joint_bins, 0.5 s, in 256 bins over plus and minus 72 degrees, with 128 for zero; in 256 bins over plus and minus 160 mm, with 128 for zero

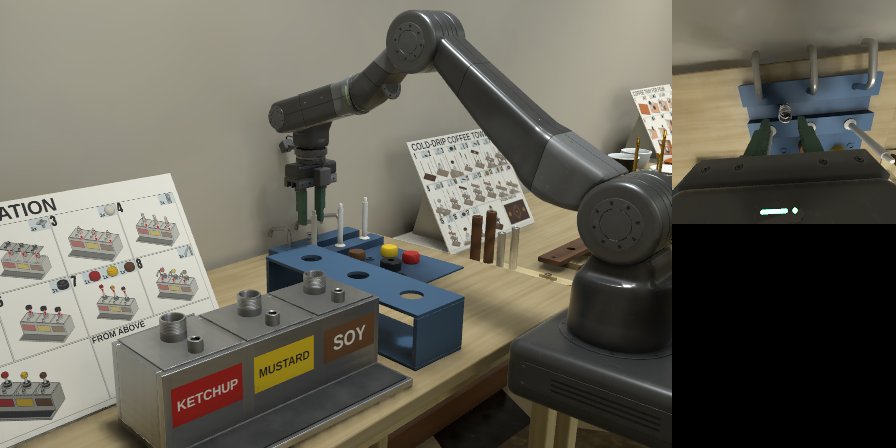R joints -1 65 42 0 73 2, 759 -55 89, 0 0 -100, -2 -100 0, 39. Torso joints 438. Base. Camera -300 997 503, 66 -70 -28, -73 -69 1

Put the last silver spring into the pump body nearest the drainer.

128 132 129 128 123 128 90 128 128 128 128
